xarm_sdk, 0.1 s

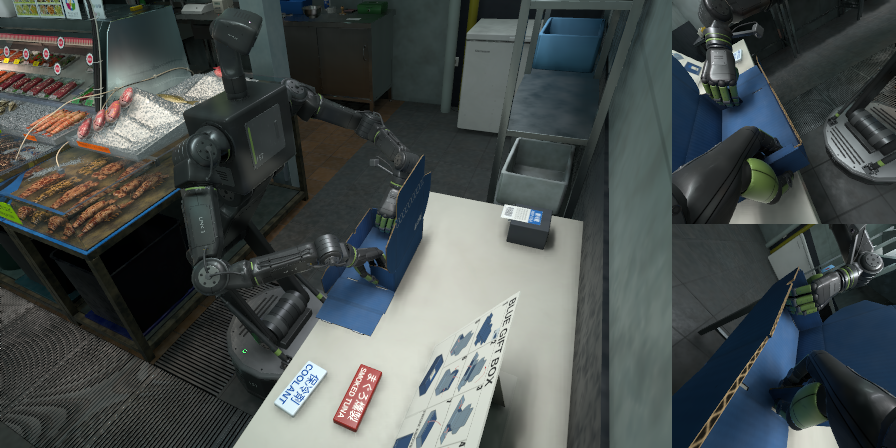R 490 -92 19, 45 5 -89, 7 99 9, 0, tips 13 37 123, 20 50 125, 5 51 124, -13 49 121, -29 49 110. L 404 151 26, -20 14 -97, -4 99 16, 5, tips 16 -42 122, 22 -61 125, 5 -63 123, -12 -67 121, -27 -78 109. Base. Camera 849 -871 870, -42 68 -60, 88 48 -7
right.set_servo_cartesian([489.6, -92.1, 19.2, 174.5, 26.4, 173.5])
right.set_gripper_position(0)
right.move_thumb(13.1, 37.3, 123.1)
right.move_index(20.1, 50.3, 125.1)
right.move_middle(4.6, 50.6, 124.1)
right.move_ring(-12.7, 49.4, 121.4)
right.move_little(-28.7, 49.3, 109.6)
left.set_servo_cartesian([404.2, 150.5, 25.8, 170.9, -11.3, -176.0])
left.set_gripper_position(43)
left.move_thumb(16.1, -42.0, 121.5)
left.move_index(21.6, -61.1, 124.7)
left.move_middle(4.5, -62.7, 123.3)
left.move_ring(-12.4, -67.5, 121.1)
left.move_little(-27.3, -77.7, 109.1)
base.move(0.0, 0.0, 0.0)

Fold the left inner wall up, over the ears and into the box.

right.set_servo_cartesian([488.4, -93.6, 8.3, 175.1, 25.7, 173.8])
right.move_thumb(16.0, 50.5, 118.6)
right.move_index(20.5, 41.9, 122.2)
right.move_middle(3.9, 49.0, 122.7)
right.move_ring(-11.8, 47.5, 120.1)
right.move_little(-28.1, 48.7, 109.4)
left.set_servo_cartesian([406.1, 147.6, 26.8, 172.7, -13.1, -175.9])
left.set_gripper_position(0)
left.move_thumb(17.6, -58.0, 114.0)
left.move_index(20.5, -48.1, 120.3)
left.move_middle(4.6, -60.0, 122.4)
left.move_ring(-12.5, -65.9, 120.6)
left.move_little(-27.3, -76.0, 109.0)
